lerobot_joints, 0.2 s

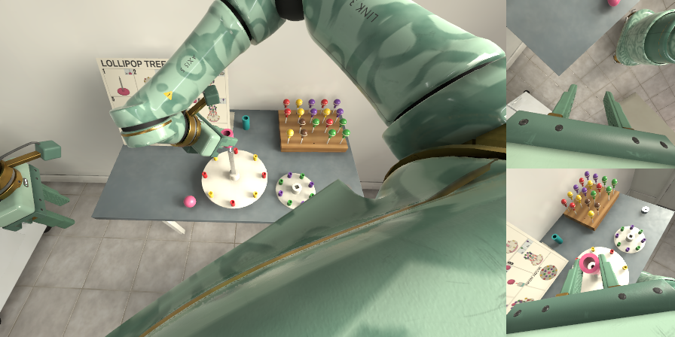R joints 105 11 -118 106 -140 131 -55, 400 -157 253, 11 -66 -74, -99 -17 0, 28. L joints 103 47 -111 111 116 -88 -1, 432 220 233, 0 0 -100, -100 -2 0, 48. Torso joints 397. Base. Head -33 60. Camera 103 -37 638, 42 -28 -86, -55 -83 0
{"right_j1.pos": 105.0, "right_j2.pos": 10.9, "right_j3.pos": -118.2, "right_j4.pos": 106.2, "right_j5.pos": -139.5, "right_j6.pos": 130.8, "right_j7.pos": -54.8, "right_grip.pos": 25, "left_j1.pos": 102.9, "left_j2.pos": 47.3, "left_j3.pos": -111.2, "left_j4.pos": 110.9, "left_j5.pos": 115.9, "left_j6.pos": -87.8, "left_j7.pos": -0.5, "left_grip.pos": 44, "t1.pos": 397.4, "forward.pos": 0.0, "left.pos": 0.0, "turn_left.pos": 0.0, "pan.pos": -33.4, "tilt.pos": 59.6}

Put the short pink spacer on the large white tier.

{"right_j1.pos": 103.2, "right_j2.pos": 10.5, "right_j3.pos": -118.9, "right_j4.pos": 105.5, "right_j5.pos": -140.4, "right_j6.pos": 129.8, "right_j7.pos": -53.6, "right_grip.pos": 17, "left_j1.pos": 102.9, "left_j2.pos": 47.3, "left_j3.pos": -111.2, "left_j4.pos": 110.9, "left_j5.pos": 115.9, "left_j6.pos": -87.8, "left_j7.pos": -0.5, "left_grip.pos": 44, "t1.pos": 397.4, "forward.pos": 0.0, "left.pos": -0.1, "turn_left.pos": 0.0, "pan.pos": -33.2, "tilt.pos": 59.7}
